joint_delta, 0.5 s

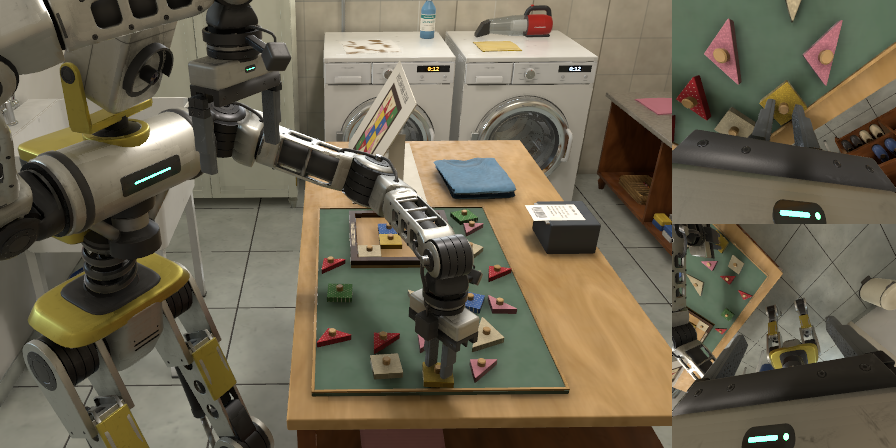R joints 150 14 -108 82 -33 99 -117, 340 -33 438, 0 0 -100, 0 -100 0, 110. L joints 71 25 -72 67 -110 92 -73, 551 169 37, 0 1 -100, 93 -36 0, 25. Torso joints 399. Base. Camera 876 -600 743, -50 72 -48, 83 56 -1

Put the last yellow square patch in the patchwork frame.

L498500499497499496498475 B500500500
